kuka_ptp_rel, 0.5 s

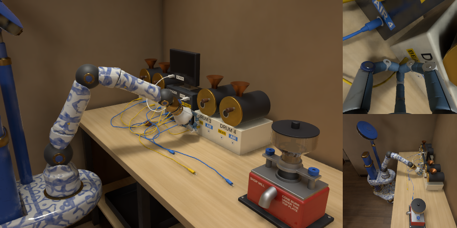R joints 13 20 -4 97 34 25 20, 666 -123 46, 68 2 -73, 35 -89 30, 1, tips 0 -10 133, 5 3 130, -8 6 134. Torso joints 277. Base. Camera -171 -1164 599, 53 78 -34, 83 -56 -1

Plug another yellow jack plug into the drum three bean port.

GRIP(18.9)
SET_thumb({thumb_x 0.0, thumb_y -12.4, thumb_z 4.7})
SET_index({index_x 12.9, index_y 7.9, index_z 6.1})
SET_middle({middle_x -14.7, middle_y 7.6, middle_z 7.2})
SET_base({forward -0.4, left 0.0, turn_left -0.02})
